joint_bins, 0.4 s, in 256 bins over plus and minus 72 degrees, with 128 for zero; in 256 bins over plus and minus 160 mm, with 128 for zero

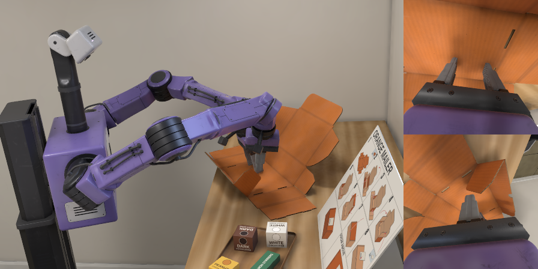R joints 127 29 53 76 -11 -91 -16, 568 -135 88, -5 30 -95, -96 25 13, 0. L joints 113 10 66 71 -45 -88 86, 594 17 17, 18 1 -98, -6 100 0, 60. Torso joints 568. Base. Camera 204 -1480 742, 14 92 -36, 98 -18 -10

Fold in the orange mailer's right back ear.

130 143 119 129 127 156 153 0 128 128 128 128 128 128 128 166 128 128 128 128
